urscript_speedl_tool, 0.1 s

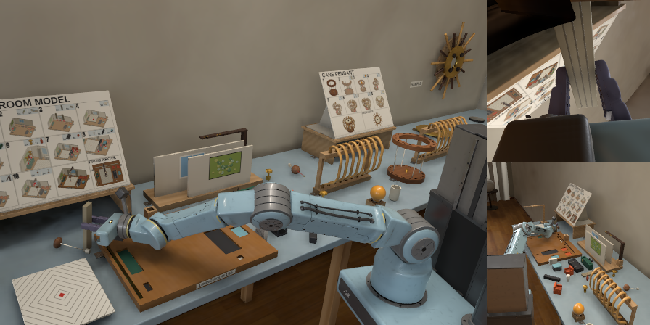R -377 632 979, -98 1 20, -20 0 -98, 26. Base. Camera 702, 3 40 92, 100 -7 0

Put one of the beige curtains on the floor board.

speedl(in_tool([0.002, 0.013, -0.026, 0.13, 0.00, 0.00]), a=5)
rq_move(255)
set_base([0.000, 0.000, 0.00])
